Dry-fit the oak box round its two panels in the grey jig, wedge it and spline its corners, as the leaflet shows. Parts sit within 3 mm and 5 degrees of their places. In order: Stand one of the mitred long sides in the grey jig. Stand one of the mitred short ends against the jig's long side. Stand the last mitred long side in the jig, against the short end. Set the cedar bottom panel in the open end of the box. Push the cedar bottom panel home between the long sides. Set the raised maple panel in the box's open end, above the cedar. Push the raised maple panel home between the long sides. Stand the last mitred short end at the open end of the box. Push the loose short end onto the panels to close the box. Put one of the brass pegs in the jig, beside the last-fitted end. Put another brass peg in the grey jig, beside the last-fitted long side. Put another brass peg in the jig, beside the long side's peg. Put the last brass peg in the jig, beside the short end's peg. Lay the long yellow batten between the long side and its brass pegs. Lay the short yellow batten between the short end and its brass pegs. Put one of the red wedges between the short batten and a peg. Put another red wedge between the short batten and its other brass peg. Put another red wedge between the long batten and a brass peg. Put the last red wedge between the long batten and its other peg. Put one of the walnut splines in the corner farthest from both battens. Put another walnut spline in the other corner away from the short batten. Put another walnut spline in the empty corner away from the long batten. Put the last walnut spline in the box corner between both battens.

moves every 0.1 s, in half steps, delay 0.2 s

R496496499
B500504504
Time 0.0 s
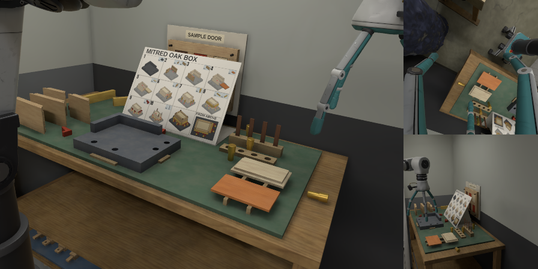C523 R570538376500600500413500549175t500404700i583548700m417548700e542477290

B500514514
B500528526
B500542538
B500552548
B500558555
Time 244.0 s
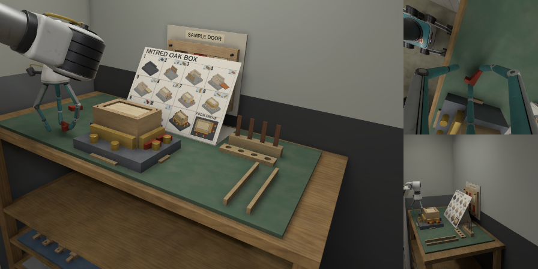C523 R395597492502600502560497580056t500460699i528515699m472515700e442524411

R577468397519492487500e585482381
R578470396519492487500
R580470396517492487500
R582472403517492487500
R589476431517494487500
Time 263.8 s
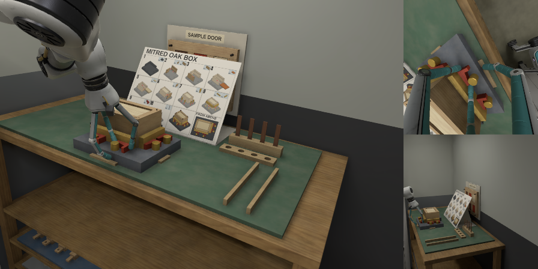C523 R450597457517595526402517503059t500466699i535520699m471517700e457498354

Rt500497500i499499500m496502500
Ri497498500
R497498497500498500500i497498500
R496498494501496503500
R494498494501494503500
R491498495
R489498501501496503500
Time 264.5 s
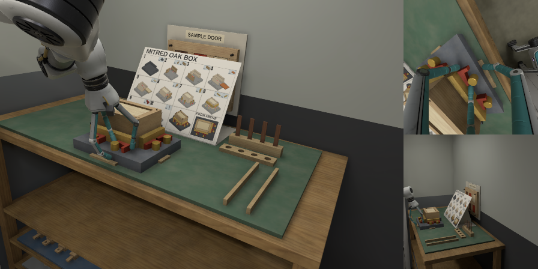C523 R450597456517595526401517502064t500462699i534520700m467519700e457497354

R486498504
R485498507
R484496509
R484496509
R486496510
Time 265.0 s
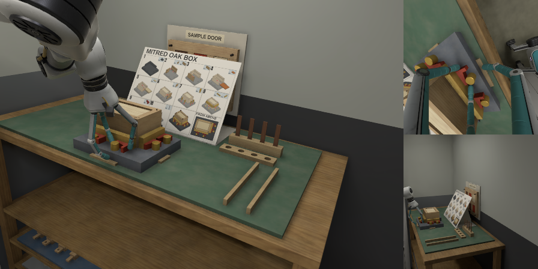C523 R448598457515595528401515500064t500462699i534520700m467519700e457497353

R489498507
hold
hold
hold
R494480492
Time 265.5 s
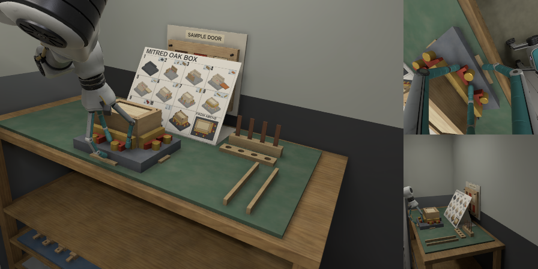C523 R446597458515595528401515500064t500462699i534520700m467519700e457498355

R494458485
R492422480498502499500
R493394485
R500376506497508503500
R514378534496518507500
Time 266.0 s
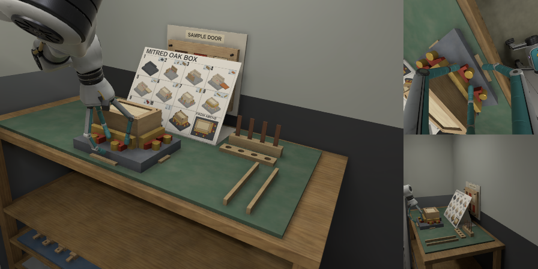C523 R446592457515595527401515500064t500462699i534520700m467519700e457496353

R532404574493532514500
R548434607489544520500
R558458628487552521500e529510645
R562470635485552520500e520510657
R562476635486546516500e510504656
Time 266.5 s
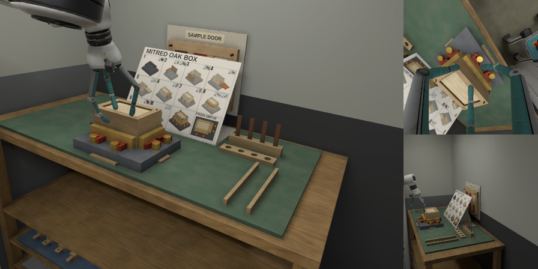C523 R450572465512597522401509515064t500462699i534520700m467519700e459494360

R559478630489540513500
R549484610493530508500
R539488585494522504500
R523492550
R511494525
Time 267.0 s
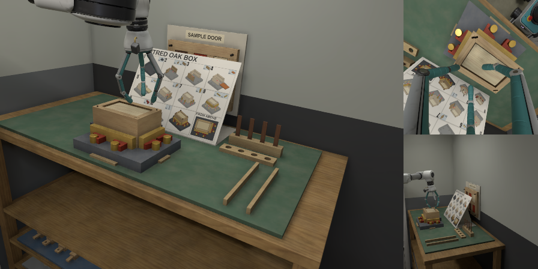C523 R462568490505599510410500544064t500462699i534520700m467519700e461495391

hold
hold
hold
hold
B500499500
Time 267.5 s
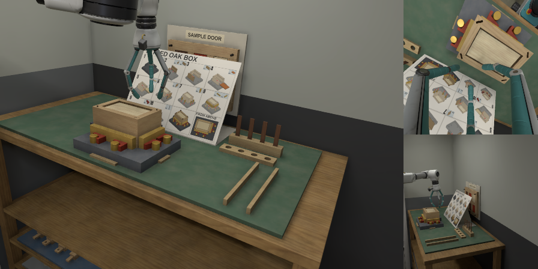C523 R465567497505600508413500548064t500462699i534520700m467519700e460495399

B501493500
B503484500
B506474500
B508465500
B509458500
R506500494 B510452501
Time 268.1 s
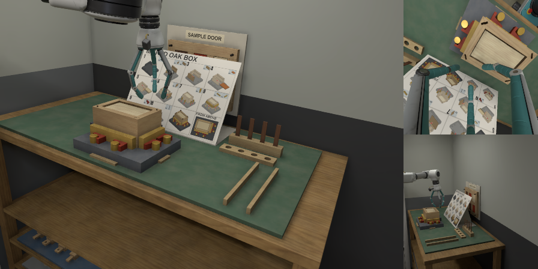C523 R470567496505600508412501548064t500462699i534520700m467519700e466495397

B511447501
B512443500
B512441500
B513439500
B513438500
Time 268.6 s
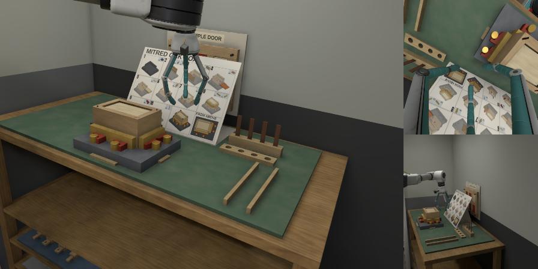C523 R498567487505600508412500548064t500462699i534520700m467519700e493495389

B513438500
B513440501
B512443501
B511447500
B510452500
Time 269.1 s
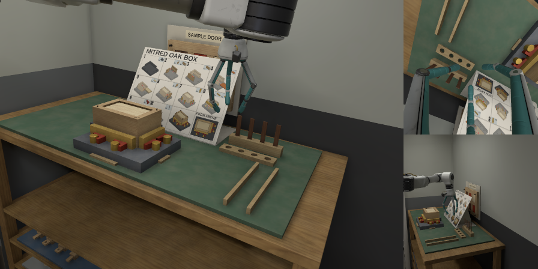C523 R531567477505600508412500548064t500462699i534520700m467519700e526495379

B509459500
B507466500
B505474500
B504483500
B502492500
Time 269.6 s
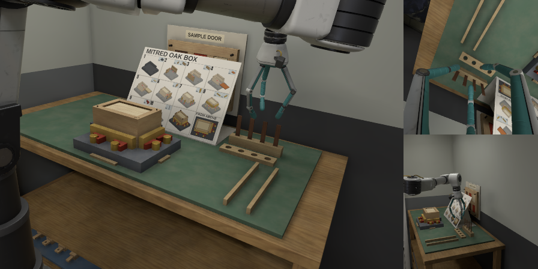C523 R557567470505600508412500548064t500462699i534520700m467519700e553495372

hold
hold
R496496499
hold
hold
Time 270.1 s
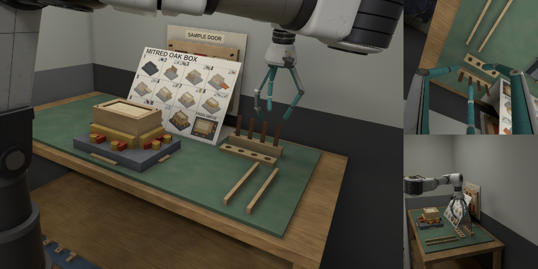C523 R559567469505600508412500548064t500462699i534520700m467519700e555495372

R516508514497500501500t500503500i497498500m503498500 B500500500
R531516534495500502500t500509500i492495500m508495500
R547528560492500506500t500512500i490494500m511494500
R559534575489502507500t500512500i489494500m511494500
R556532570490502505500t500512500i489494500m511494500
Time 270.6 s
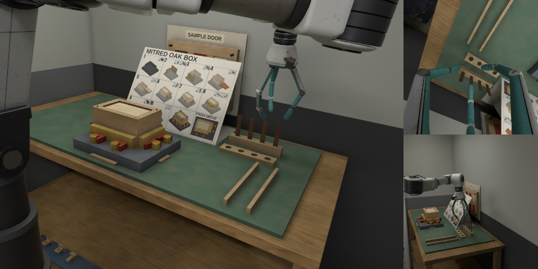C523 R562568471504600507412500548056t500466699i530517700m470517700e554496374

R546526556492500504500t500503499i496498499m505497498
R528514535496500501500t500513496i484491495m517490494
Rt500503500i497498500m502499500
Rt500507499i491495498m508495498
R498498499t500496502i505503502m494503503
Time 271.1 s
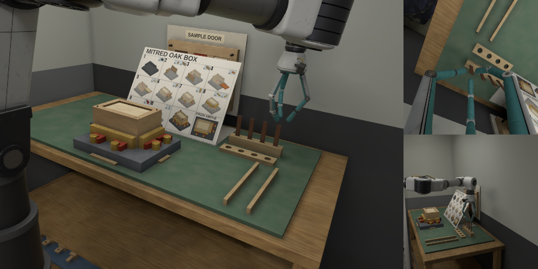C523 R572575483500600501412499548020t500483698i514508698m487508697e548498393

Ri504502502
hold
hold
hold
hold
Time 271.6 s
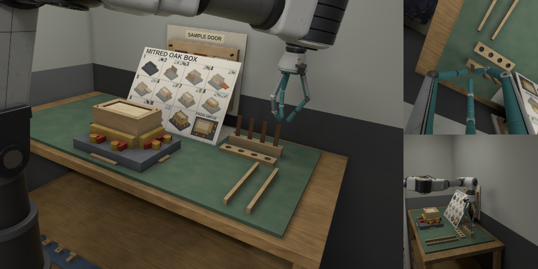C523 R573575484500600500413500548020t500483699i514508700m486508700e547498395

R496512501
R494526500
R491538501
R494536500
R494526500500500500500
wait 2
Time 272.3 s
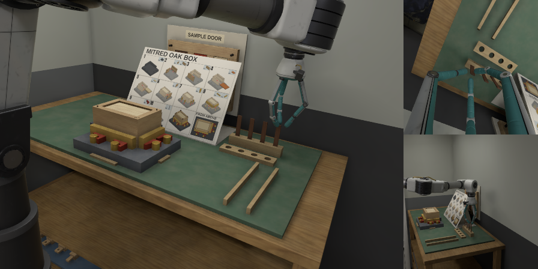C523 R572580485500600500413500548020t500483699i514508700m486508700e546501395

hold
hold
Ri491495500m509495500
hold
hold
hold
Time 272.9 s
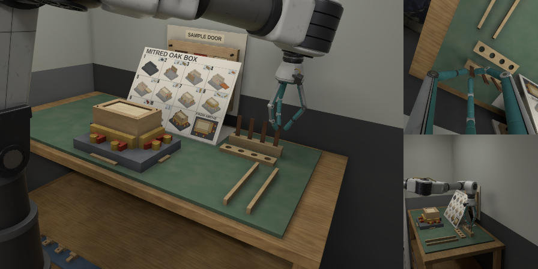C523 R572582485500600500413500548017t500483699i512507700m488507700e546502395

Ri496499499m504499499
Ri495498498m505499498
Ri493498497m506498498
Ri492498497m507498498
Ri492498497m508499498
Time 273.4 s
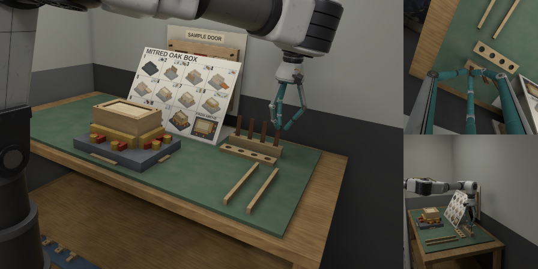C523 R572582485500600500413500548008t500483699i507503700m493503700e546502395

Ri491499497m509500497
hold
hold
R496474499e501484503
R494450498500498500500
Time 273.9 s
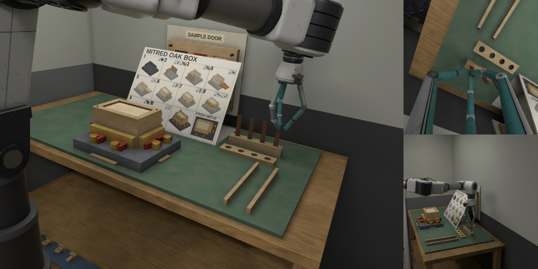C523 R572582485500600500413500548007t500483699i506503699m494503699e546502395

R479428495500494500500
R453422490500486500500
R420426487500476500500
R390438488500470500500
R371448494500468500500
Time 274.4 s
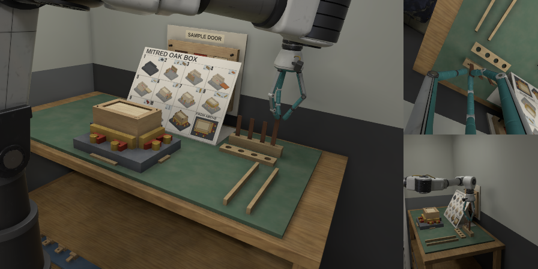C523 R568572484500600501410500544007t500483699i506503699m494503699e548497393

R360458503500470500500e500486506
R358464515497472501500
R355468522499476502500
R356472527499478502500
R356472527500480500500
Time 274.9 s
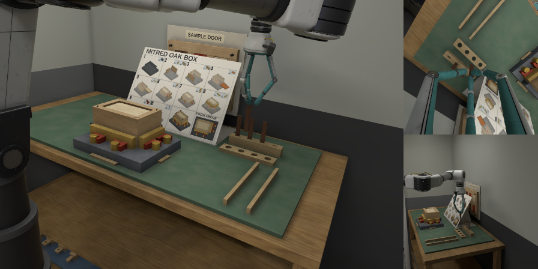C523 R542563484501600501403500525007t500483699i506503699m494503699e549494391

R357472529500480500500e473488554
R357472529500480500500e466490562
R357472529499480502500e464488562
R355472529499478502500
R357472529499478502500
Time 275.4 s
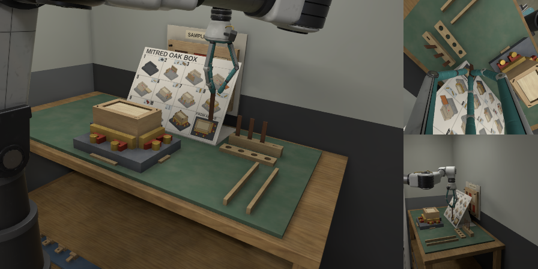C523 R511557491500600501400500509007t500483699i506503699m494503699e542492405

R357472529500480500500
R357472529500480500500
R358472527500480500500
R358472527500480500500e431486572
R357472529502480501500e428482568
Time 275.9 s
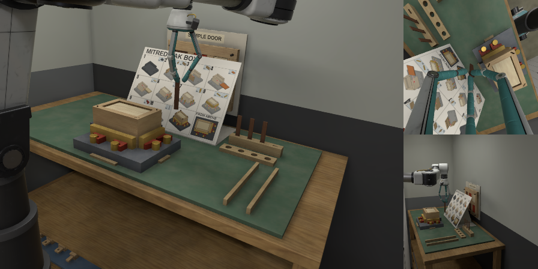C523 R485552497500600500400500496007t500483699i506503699m494503699e534490417

R357472529502480501500
R357472529502480501500
R358474527500480500500
R366478526500480500500
R394500521500484500500
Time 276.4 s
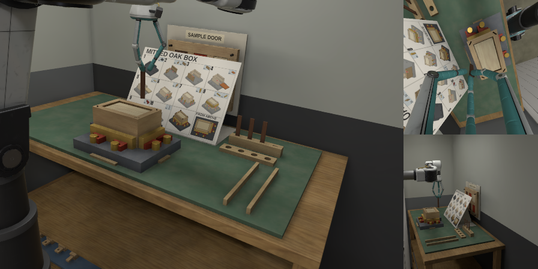C523 R457547503500600501402500482007t500483699i506503699m494503699e518487432

R428520513
R460524505502494501500
hold
hold
R496500499
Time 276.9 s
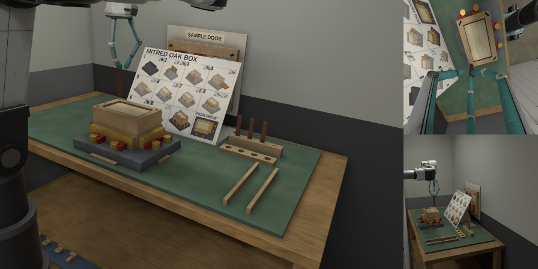C523 R440548506500600500404500474007t500483699i506503699m494503699e504487440

hold
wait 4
R496506499498500499500
R494512500
R494514500499498497500
R494512500
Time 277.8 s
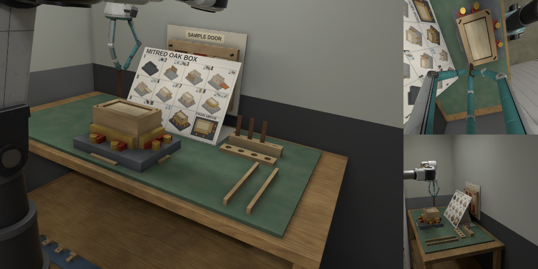C523 R440549506500600501404500473007t500483699i506503699m494503699e504488440

R494508498
R496506499500500500500
R496508499
R498508499
R498506499
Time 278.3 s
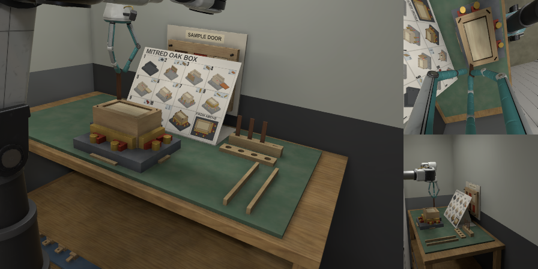C523 R439552507501600500404501472007t500483699i506503699m494503699e503489441

hold
hold
hold
R496516499e500504500
R496534499e503514497
R497550497e503524497
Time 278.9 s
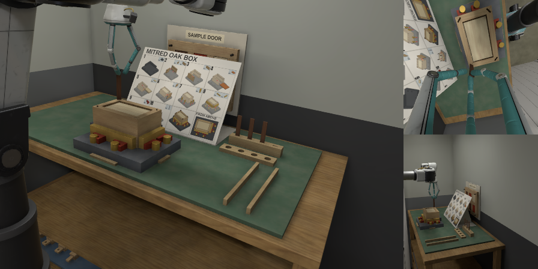C523 R439553507500600500404500472007t500483699i506503699m494503699e503490441

R496558499e501528498
R499560497e498534499
R496560499e499534497
R498560499
R496556499
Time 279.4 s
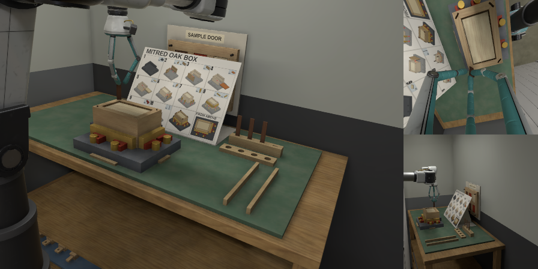C523 R439562506500600500404500472007t500483699i506503699m494503699e503494440

R498546499
R498532499
R496518499
hold
R496502499
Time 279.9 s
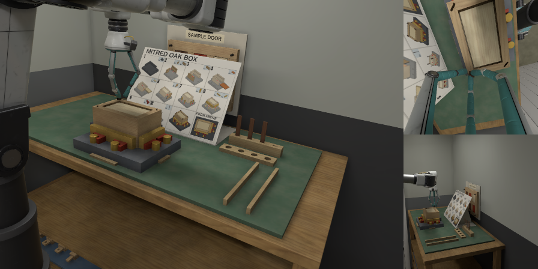C523 R439573506500600500404500472007t500483699i506503699m494503699e503499440

hold
hold
R498498499
hold
hold
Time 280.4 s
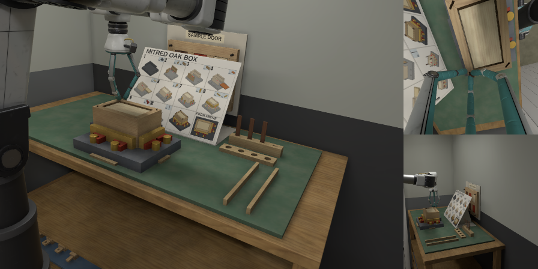C523 R439574506500600500404500472007t500483699i506503699m494503699e503500440

hold
R498498499
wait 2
Ri499500500m501500500
Ri500500501m500500501
Rt500499500i501500500m499500500
R499494497t500498500i501501499m499501499
R499476497t500497500i502501499m498502499
R503452499t500497500i502502500m498502500
R525440496500506500500t500499500
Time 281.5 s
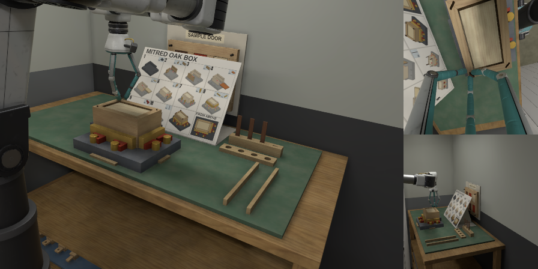C523 R440574506500600500404500472011t500482699i508504699m492504699e503500440

R554442491500510500500t500501500i505504500m495503500
R590462484500516500500t500503500m495503500
R616480482500522500500t500503500e577486454
R632496479498524499500
R636502479498526499500
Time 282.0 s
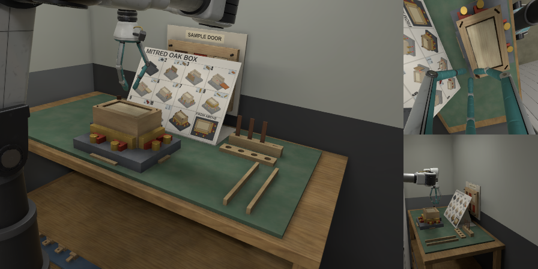C523 R449564505500600501402500478020t500482699i514508699m486508700e509496437

R636506479498526499500
R636506479500526500500
R636506479501526498500
R638506479501526498500
R638506479501526498500e554500440
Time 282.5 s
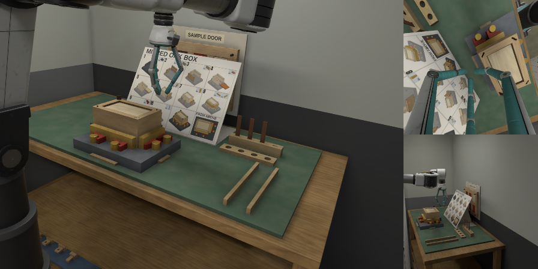C523 R477565501500600500400500496020t500483699i514508699m485508700e525496425

R637506481500526500500e550498441
R638506479500526500500e548496440
R638506479500526500500e543496443
R638504479501526498500
R638502479501526498500
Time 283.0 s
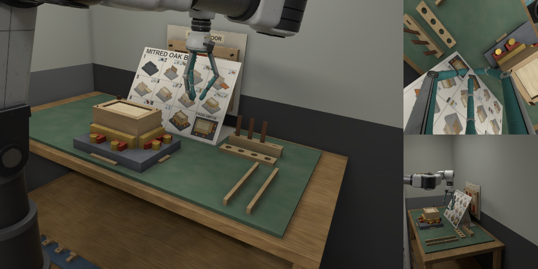C523 R506567498500600500401500514020t500483699i514508699m485508700e537496412

R636504479501526498500
R638506479501526498500
R638506479501526498500
R638506479500524500500
R634506478498524499500e508498484
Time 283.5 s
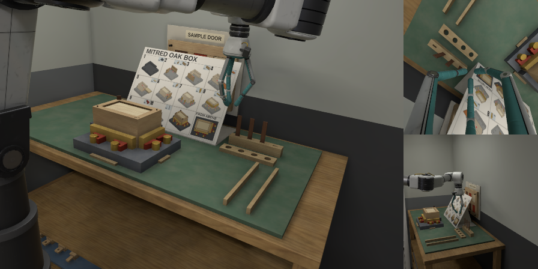C523 R534568494500600501405500532020t500483699i514508699m485508700e543496402

R625510481501524498500e506496489
R596522486501518498500
R563534490501512498500
R530530491
R512518496
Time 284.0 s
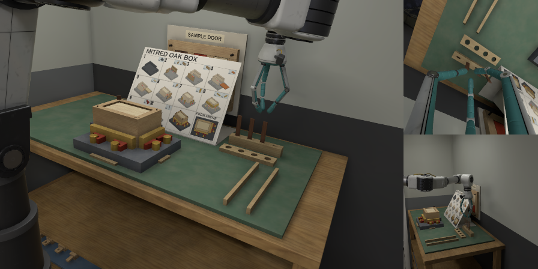C523 R559572490500600500411500546020t500483699i514508699m485508700e545496399

hold
hold
hold
hold
hold
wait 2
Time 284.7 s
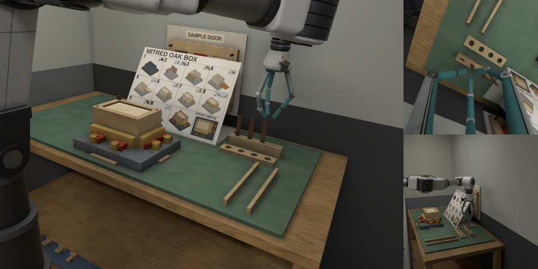C523 R562575490501600500412500548020t500483699i514508699m485508700e545497398

hold
hold
R494496498
hold
hold
R496496499
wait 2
R496512501
R496526501500502500500
R496538501
R497536501
R496526501
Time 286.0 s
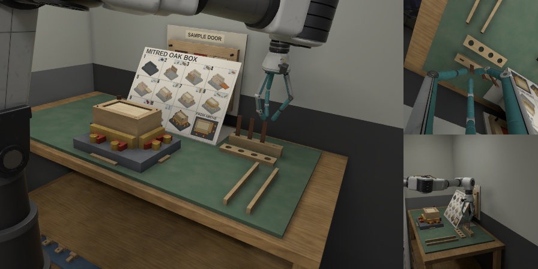C523 R562578490500600500412500548020t500483699i514508699m485508700e545498399

R496512501500500500500
hold
hold
hold
Ri491495500m509495500
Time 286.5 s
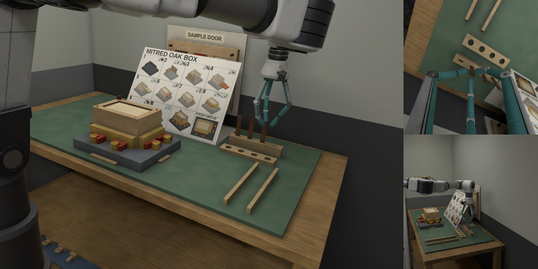C523 R562582490500600500413500549020t500483699i514508699m485508700e544501399

hold
hold
hold
Ri497499499m504499499
Ri496498499m506499498
Ri494498499m507499498
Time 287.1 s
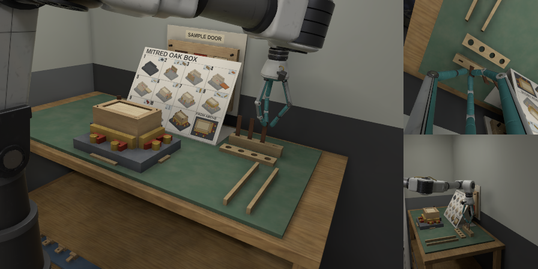C523 R562582490500600500413500549009t500483699i507504700m492503700e544501399

Ri493498498m508499497
Ri492499497m509500497
Ri491499497
hold
hold
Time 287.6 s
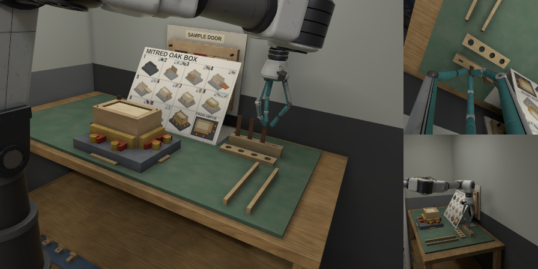C523 R562582490500600500413500549008t500483699i507503700m494503700e544501399

R496472499
R496446499
R498418499
R496398499
R494380498e504446501
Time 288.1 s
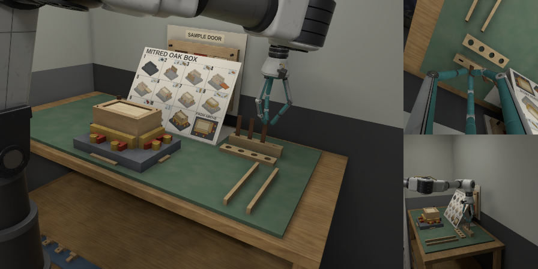C523 R562578490500600500413500549008t500483699i506503700m494503700e545498399

R484366497500502500500e504440499
R453376497500508500500e504444501
R417398495500514500500
R384434494498518499500
R363462493497522501500
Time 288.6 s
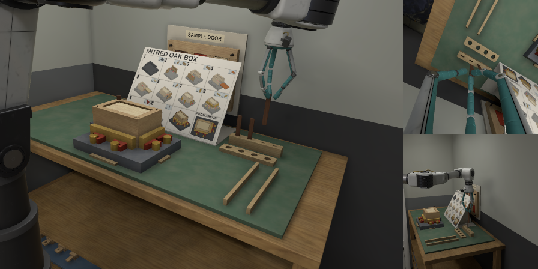C523 R560556490500600500413500550008t500483699i506503700m494503700e546489398

R351482491499524502500
R348488493499526502500
R347492490499526502500
R346492492499526502500
R346492492500526500500e483494530
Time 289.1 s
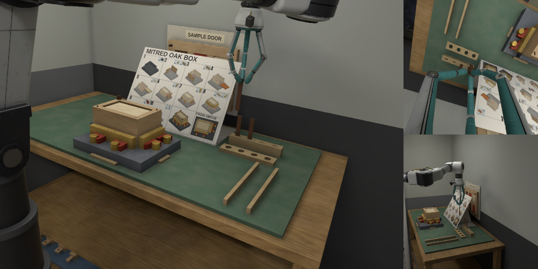C523 R534548489500600500422500562008t500483699i506503700m494503700e546487398

R346492492500524500500e479488537
R346492492500524500500
R346492492499526502500
R346492492499526502500
R348492493499526502500
